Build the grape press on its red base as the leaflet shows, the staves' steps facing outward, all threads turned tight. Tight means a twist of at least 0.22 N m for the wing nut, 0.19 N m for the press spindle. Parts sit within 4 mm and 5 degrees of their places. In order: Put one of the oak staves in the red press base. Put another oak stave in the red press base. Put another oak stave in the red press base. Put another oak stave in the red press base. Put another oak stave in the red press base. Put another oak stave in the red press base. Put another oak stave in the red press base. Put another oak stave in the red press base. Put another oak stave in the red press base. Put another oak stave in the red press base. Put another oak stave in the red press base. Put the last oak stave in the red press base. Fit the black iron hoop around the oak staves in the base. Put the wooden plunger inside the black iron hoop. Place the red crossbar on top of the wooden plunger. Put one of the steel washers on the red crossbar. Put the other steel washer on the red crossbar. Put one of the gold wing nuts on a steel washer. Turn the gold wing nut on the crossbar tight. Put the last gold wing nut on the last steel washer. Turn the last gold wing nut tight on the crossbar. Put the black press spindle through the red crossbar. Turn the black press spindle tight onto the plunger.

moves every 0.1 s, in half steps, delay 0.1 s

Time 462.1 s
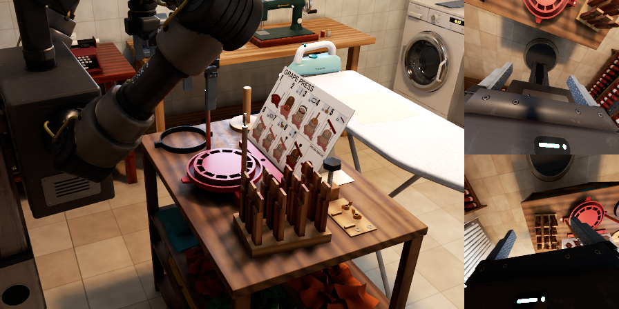C530 R481610496500600500454500589110e493546434 L446610547500600500546500411110e410539602

hold
L500506519500494500500e487498511
L502516546500486500500e473500527
L502528577500478500500e470512550
L503536600500474500500e471526566
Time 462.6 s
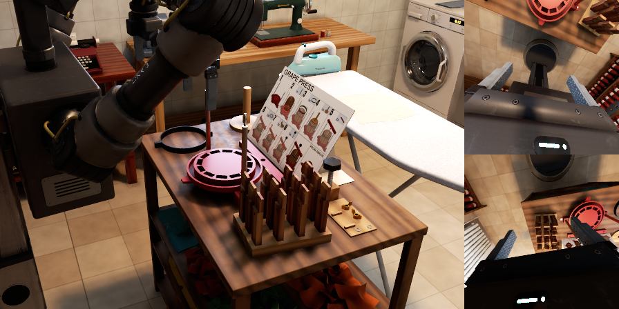C530 R481610496500600501454499589110e493546434 L446612553500600500551500414110e408538604

L504540612500470500500e462526565
L504540612500468500500e458522558
L504540610500468500500e461526556
L504540610502468499500e461524550
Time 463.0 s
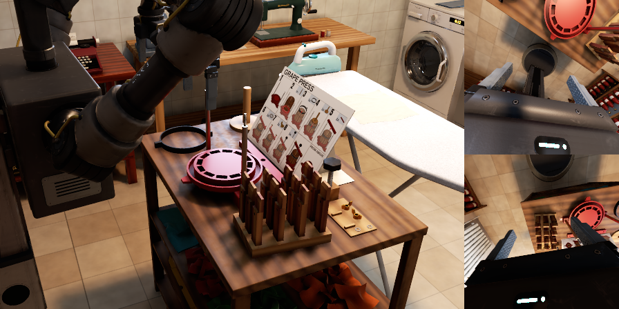C530 R481610496500600500454500589110e493546434 L447620575500600499568500427110e400543617

L504540612502468499500e462522544
L505540614502468499500e467526542
L505540614502468499500
L505540614502468499500
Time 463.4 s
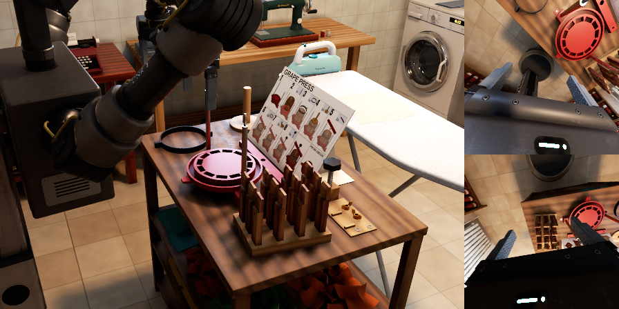C530 R481610496500600500454500589110e493546434 L448628598500600499583500444110e393549627

L504536599502472499500e479520526
L503530583502476499500e483510514
L502518554502484499500
hold
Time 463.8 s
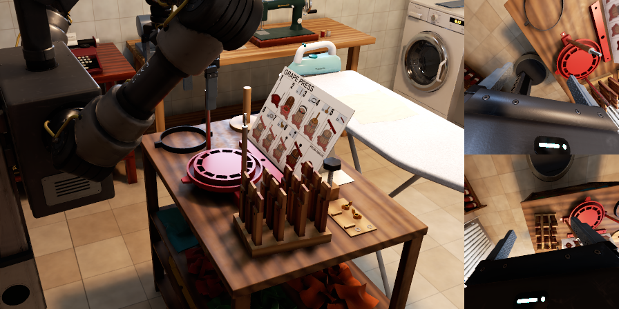C530 R481610496500600500454500589110e493546434 L448635616500600499592500460110e389554633

L502500506
hold
hold
hold
hold
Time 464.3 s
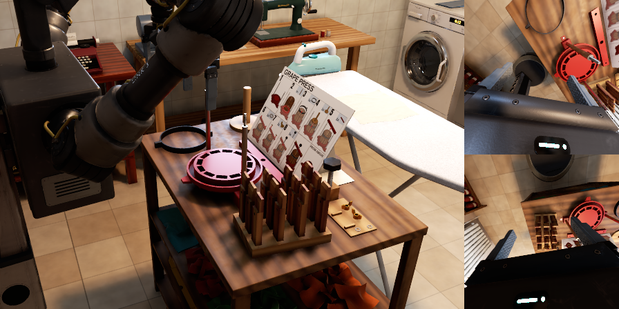C530 R481610496500600500454500589110e493546434 L449636618500600500592500462110e389555634

R500494500 L500494500
R500480500e500482500 L500480500e499480498
R500462500e500464500 L499462498e499462498
R497450499e498450501 L499450498e499450498
R497446499e491446499 L499446498e499450498
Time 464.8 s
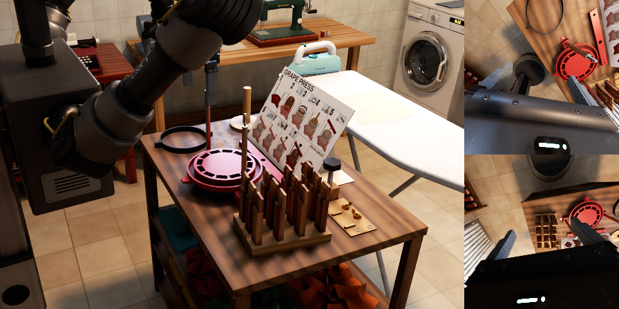C530 R481606496500600500454500589110e493543434 L449632618500600500592500462110e389551634

R500450500e497452499 L500450500e499454498
R500456500e503458501 L500456500e500456500
R500470500e509464501 L501470502e501462504
R502486499e506478500 L500486500e502480506
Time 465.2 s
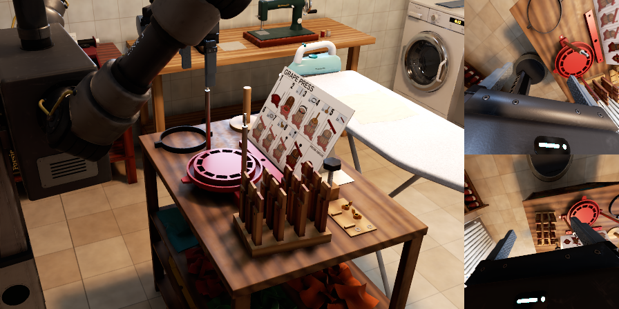C530 R481596496500600500454500589110e493533434 L449621618500600500592500462110e389542633

L500496500
R500500500
hold
hold
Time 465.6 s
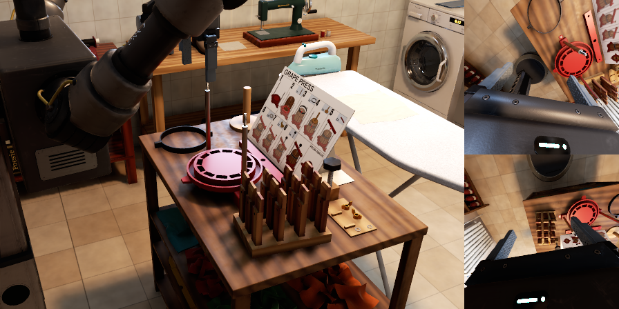C530 R481594496500600500454500589110e493530434 L449620618500600500592500462110e389539634

hold
B499500503
B496500512
B492500525
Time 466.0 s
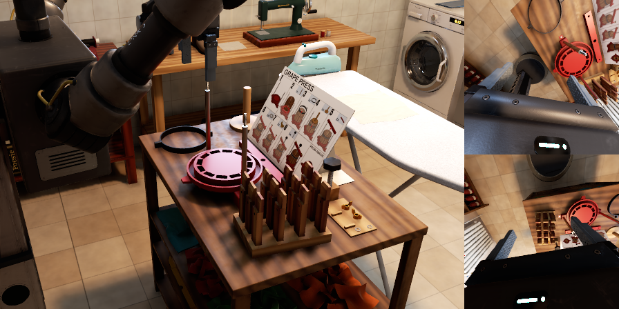C530 R481594496500600500453500588110e493530434 L448620618500600500593500462110e388539634

B488500537
R492498502 L492500501 B484499547
L492500501 B481499557
B478499565
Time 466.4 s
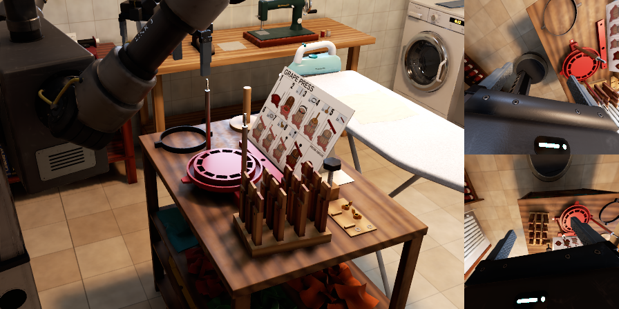C530 R475594505500600500443500582110e495530443 L428620622500600500596500474110e371539631

L498498501 B476498570
B475498577
L497498499 B474498579
R498498501e494494496 B474498577
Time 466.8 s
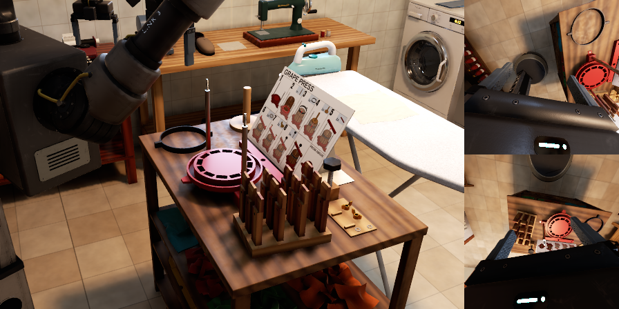C530 R463594519500600500427500568110e496530462 L391620623500600500600500495110e334539620

B474498577
B475498574
R501500497 B477498568
B479499561
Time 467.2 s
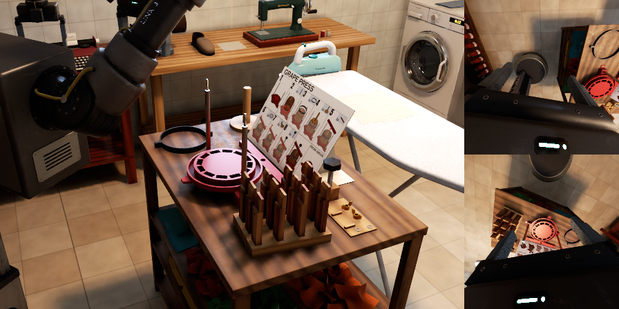C530 R447594530500600500413500550110e491529482 L353620615500600500598500518110e298539599

B482499551
L504500501 B486499543
B490499532
R504502501 L505500503 B494500519
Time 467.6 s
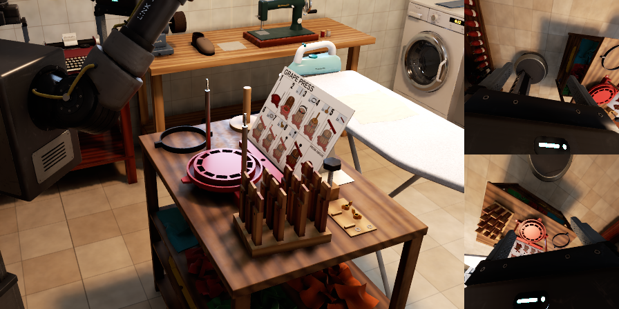C530 R435594535500600500407500537110e485529495 L331620606500600500595500532110e277539580

Re504506505 B498500509
R506500500 B508500507
R504500501 L504500501 B521500514
B534500524
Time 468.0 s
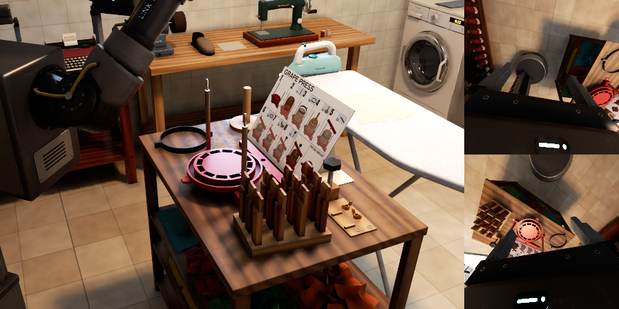C530 R434594537500600501406499534110e485530500 L327619605500600500594500535110e273539576

B546501533
R499504515 B555502540
R497502511 L497504509 B561502543
B563502543
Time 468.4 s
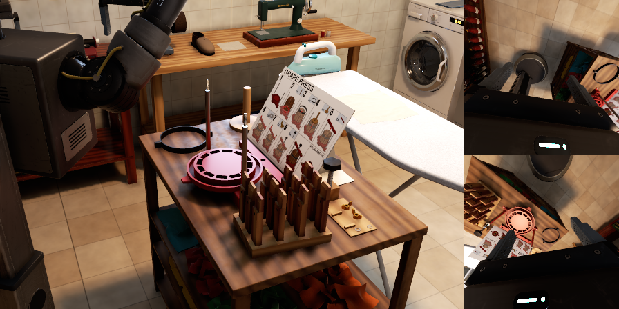C530 R433594565500600500403499524110e488530527 L321620621500600500590500544110e270539586

B560502541
B556502540
B548502534
B537501526
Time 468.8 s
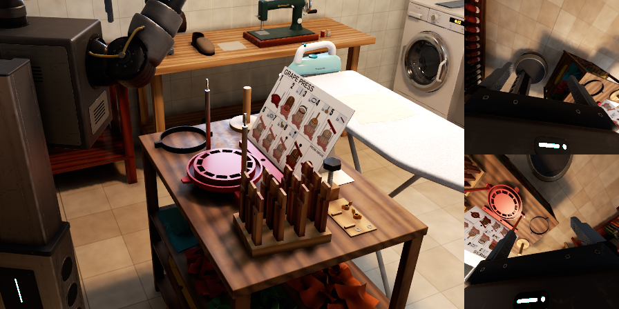C530 R429594597500600500401500512110e487530568 L310620640500600500584500554110e264539598

B525501516
L503496491 B512500507
B502500496
B499500485
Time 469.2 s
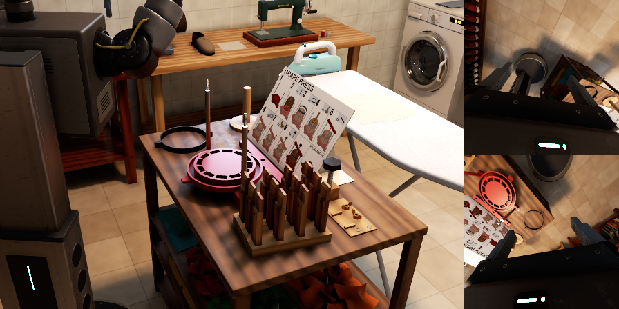C530 R426594609500600499400500508110e485530586 L306620647500600499582500558110e261539603

R504498492 B499500474
L503500503 B499500464
R504502505 B499500455
B499500447
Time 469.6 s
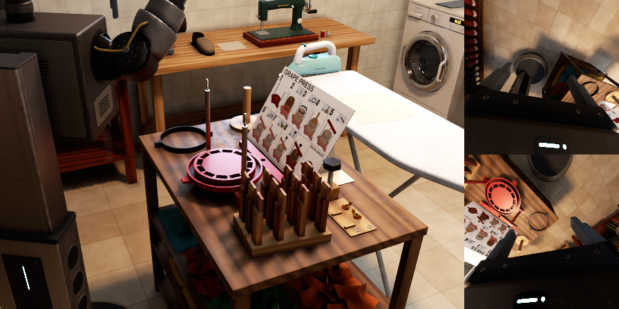C530 R433594603500600500401500516110e489530577 L316620650500600500586500551110e266539610

B498500439
L503498495 B498500433
B498500426
R502500499 B498500423
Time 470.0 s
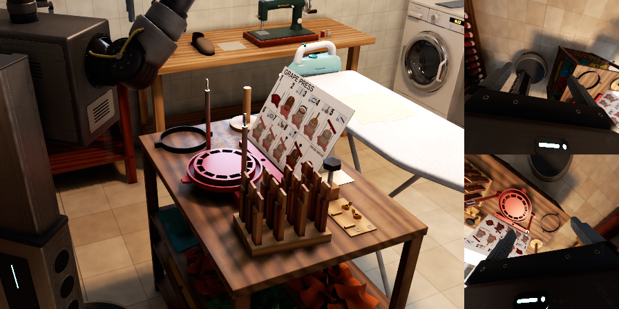C530 R446594590500600500406500534110e496530556 L340620658500600500594500534110e282539627

B498500419
L501500502 B499500419
B499501418
L501498497 B498501421
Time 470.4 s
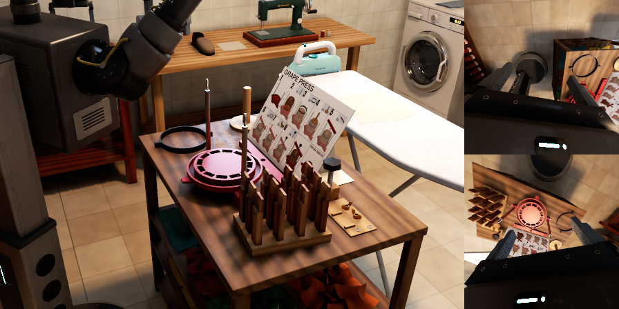C530 R459594570500600500417500556110e500530525 L373620662500600500599500511110e309539646

B498500423
B498500426
B498500431
L498500501 B498500438
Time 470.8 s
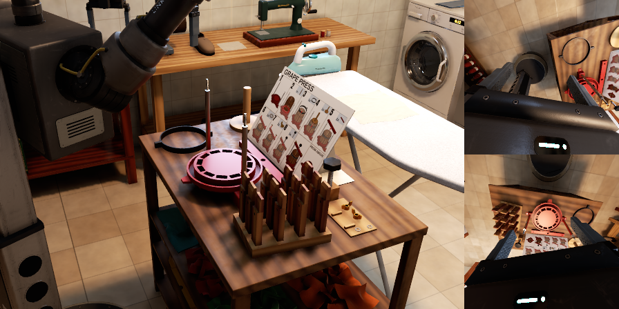C530 R466594549500600500432500573110e496530496 L403620658500600500599500488110e338539656

B499500447
B499500456
L496500501 B499500465
B500500474
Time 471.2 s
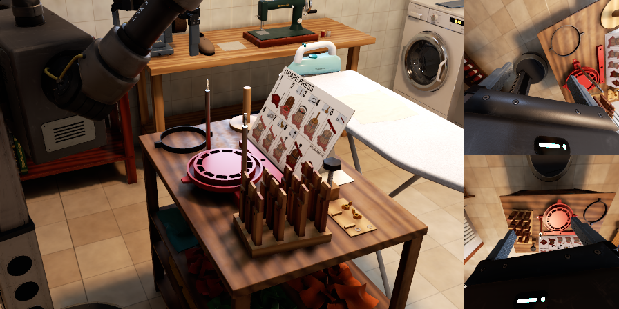C530 R469594534500600500443499582110e489530476 L422620651500600500596500473110e359539660

L497500503 B500500485
R499500504
hold
L496500501
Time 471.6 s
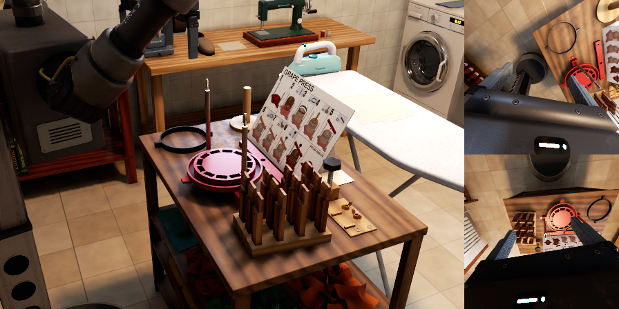C530 R469594531500600500447499585110e486530470 L427620650500600500595500469110e366539661

hold
R499500498
hold
hold
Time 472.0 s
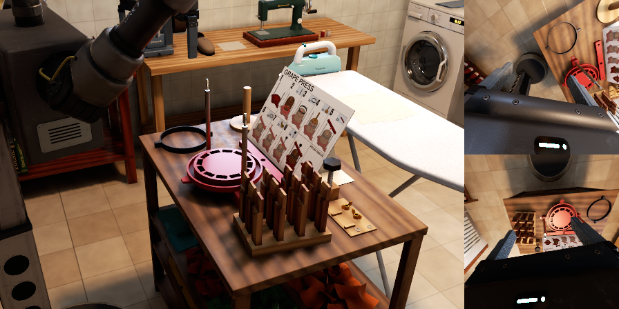C530 R469594531500600500447500584110e486530470 L426620650500600500595500470110e365539661

hold
R518522511500532500460e493494498
R538544519500568500460e484486497
R551560522500592500460e484486501
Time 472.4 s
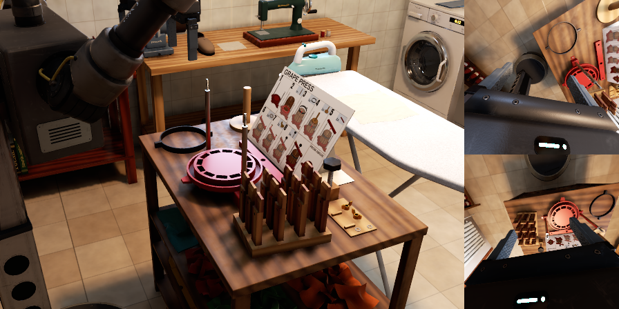C530 R471597532500600500459500591099e486530470 L426620650500600500595500470110e365539661

R557566520502602499460e506504511
R555572514502606499464e531526517
R553576508502606499500e545542517
R549580501502606499500e548548512
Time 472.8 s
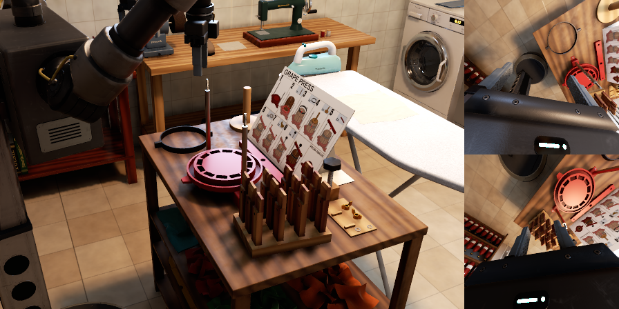C530 R481611536500600500528500596042e487530472 L426620650500600500595500470110e365539661

R546580494501606497500e546552506
R542582487499606498500e545554502
R539584483500606500500e543556497
R538586481502606499500e540558494
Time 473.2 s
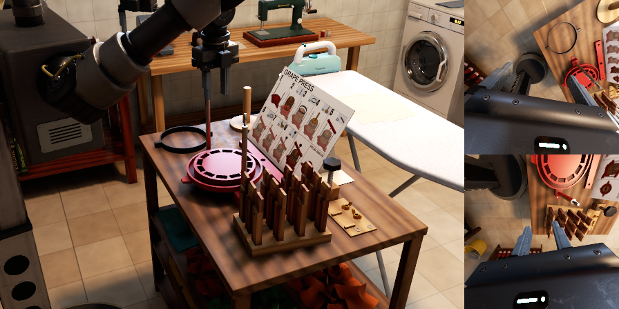C530 R491627534500600500585500552041e496541474 L426620650500600500595500470110e365539661

R538586480501606497500e538558494
R538586480500606500500e536560495
R538586481500606500500e536562493
R538584481502604499500e530562490
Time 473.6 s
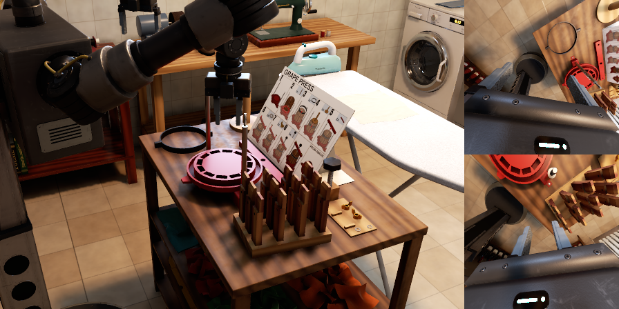C530 R498645531499600500598501480041e504553473 L426620650500600500595500470110e365539661

R536584480501604497500e532570488
R536584480499606498500
R536586480500604500500
R531580484500582500500
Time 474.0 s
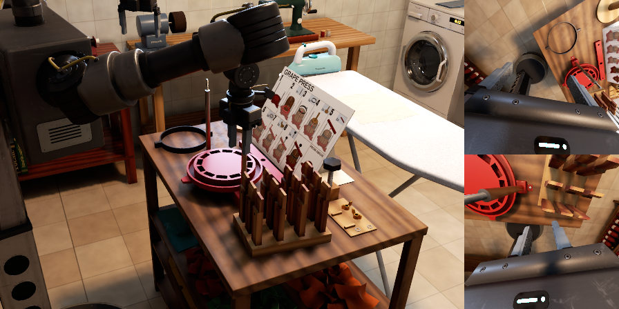C530 R506662527500600500560500420041e511566472 L426620650500600500595500470110e365539661

R520570489499554498500
R509542495499528498500
hold
hold
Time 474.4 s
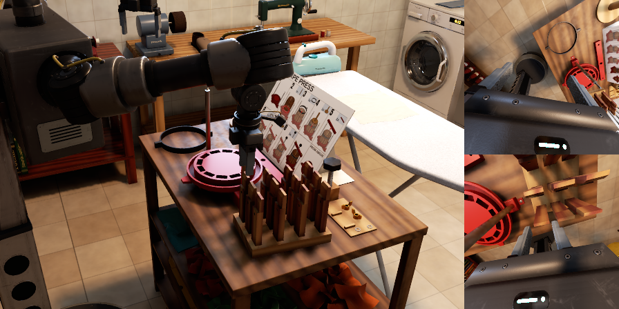C530 R510674525500600499528500404041e514577471 L427620650500600500595500470110e365539661

R498498501
hold
R500510500502498499500
R499528498
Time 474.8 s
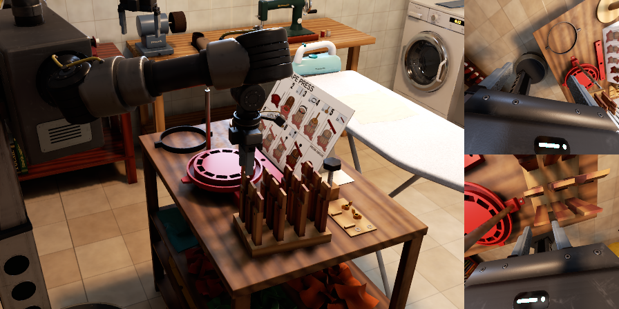C530 R510674525500600500529500404041e514577471 L426620650500600500595500470110e365539661

R499542498500498500500
R500546500500498500500
R500536500500498500460
hold
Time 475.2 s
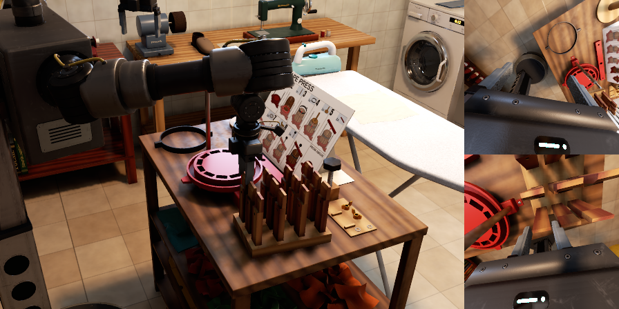C530 R509682525500600500530500405041e515582472 L426620650500600500595500470110e365539661

R500504500
hold
hold
hold
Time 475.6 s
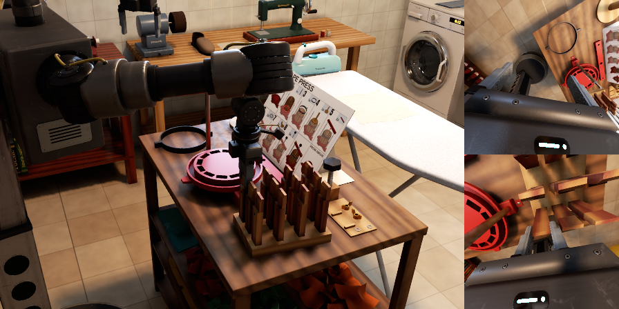C530 R509683525500600500530500405033e515584472 L426620650500600500595500470110e365539661

R500484500
R500456500e492466496
R499428503500502500500e488444489
R496414508500504500500
R486414523500514500500
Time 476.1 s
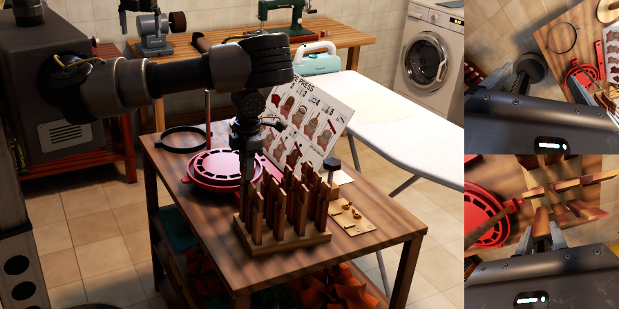C530 R510676525500600500530500405033e514578471 L427620650500600500595500470110e365539661

R478426549500528500500
R473446565500536500500
R470472570498540501500
R467488580500546500500
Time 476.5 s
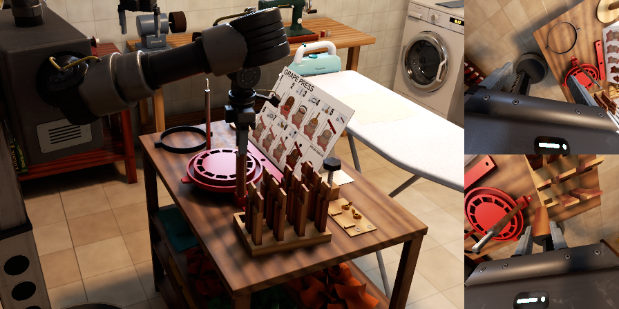C530 R506661533500600501514501401033e512569477 L426620650500600500595500470110e365539661

R461496596500554500500e490494600
R461498609500560500500e483498612
R462500619500564500500e478508616
R468502622502566499500e471514614
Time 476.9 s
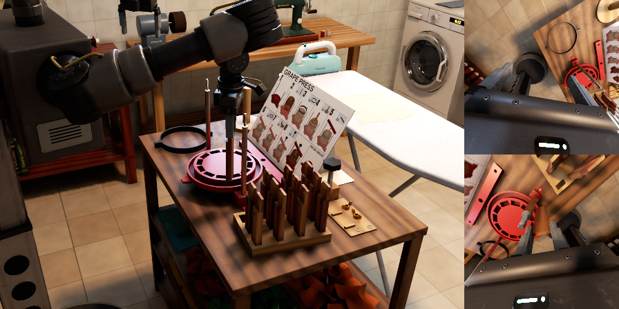C530 R499659552500600500477500403033e510567496 L426620650500600500595500470110e366539661

R472502622502566499500e457498615
R476500621502566499500e448496613
R476498621502566499500e445508610
R476500617502564499500e444522602
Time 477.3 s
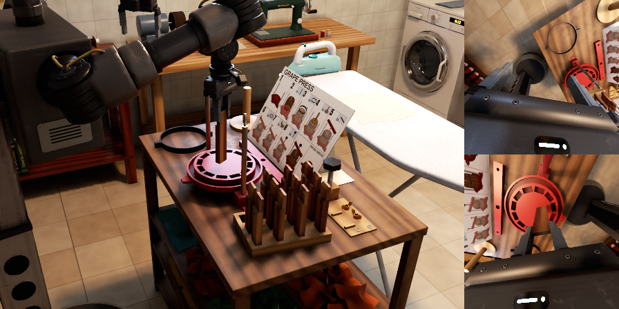C530 R493659577500600499436499423033e501568520 L427620650500600500595500470110e366539661

R477500612502560499500e435518599
R484512587502546499500e443514577
R491524551502528499500
R497528518
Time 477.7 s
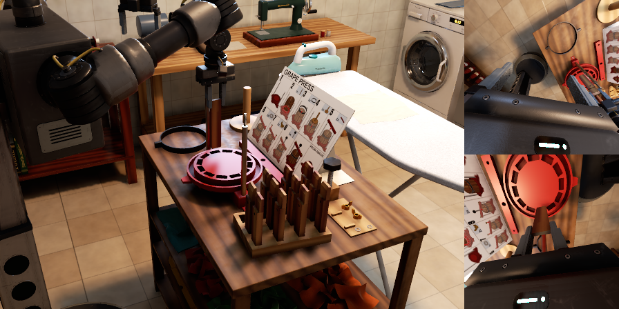C530 R488660599500600500411499455033e489572540 L426620650500600500595500470110e365539661

hold
R503504497500500500500
R501500497
hold
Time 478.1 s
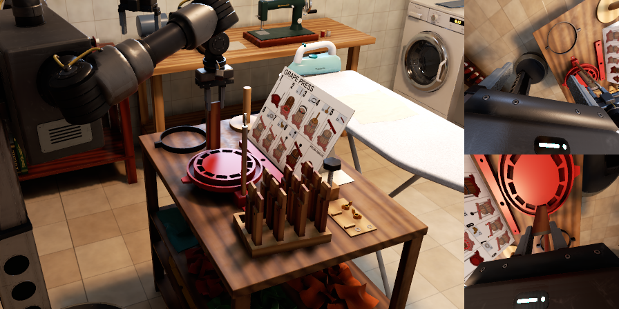C530 R488664601500600500408500460033e488575542 L427620650500600500595500470110e365539661

hold
hold
R501506496
R501512496
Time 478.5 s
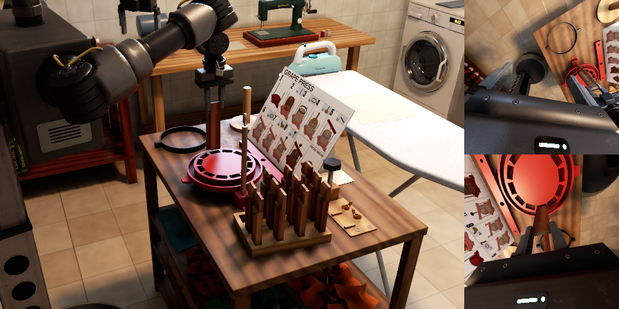C530 R488664601500600500408500460033e488575542 L426620650500600500595500470110e365539661

R501514496
R501512497
R499512498
R500512500
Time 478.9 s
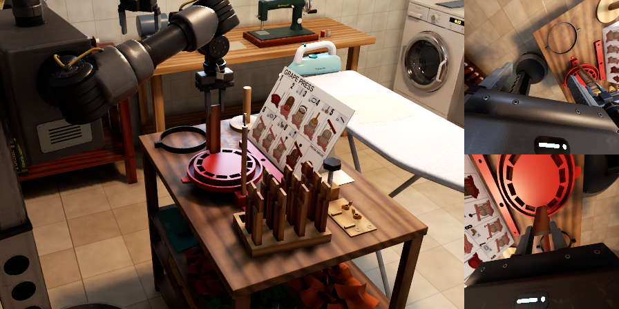C530 R488666600500600500408500460033e489576542 L426620650500600500595500470110e365539661

hold
hold
hold
R499508498
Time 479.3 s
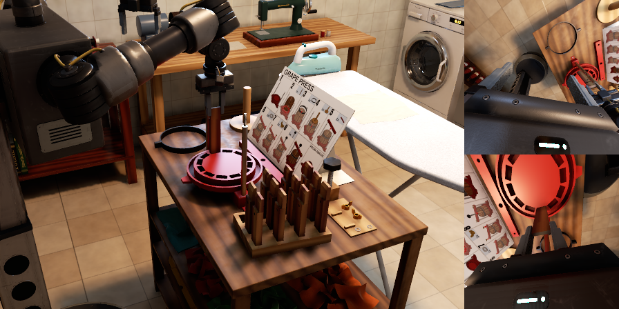C530 R488668601500600500408500460033e489578542 L426620650500600500595500470110e365539661

R499518498
R500524500
R500522500
hold
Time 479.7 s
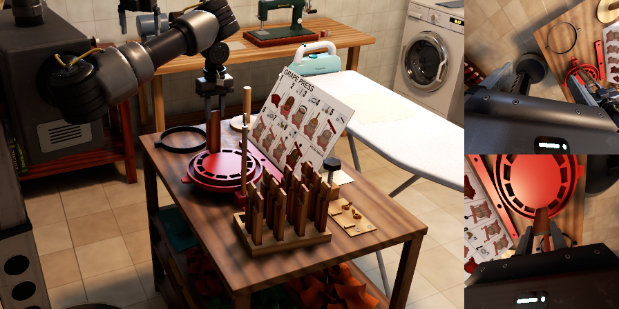C530 R488672600500600500408500460033e489580543 L426620650500600500595500470110e365539661

R500504500500500500510
R500502500500500500508
hold
hold
